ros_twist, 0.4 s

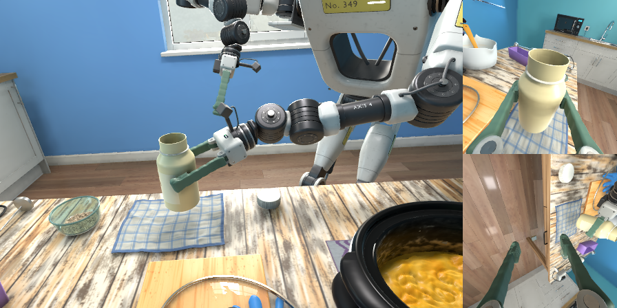R 549 -234 959, 52 14 -85, 57 69 46, 90. L 848 -68 918, 85 -43 -31, -45 -89 2, 83. Camera 1137 412 1234, -62 -64 -45, -69 72 -5

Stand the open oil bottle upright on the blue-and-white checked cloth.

right_twist: {linear: {x: 0.000, y: 0.000, z: 0.000}, angular: {x: 0.00, y: 0.00, z: 0.00}}
right_gripper: {position: 0.090}
left_twist: {linear: {x: 0.013, y: -0.045, z: -0.148}, angular: {x: 0.02, y: -0.02, z: 0.00}}
left_gripper: {position: 0.074}
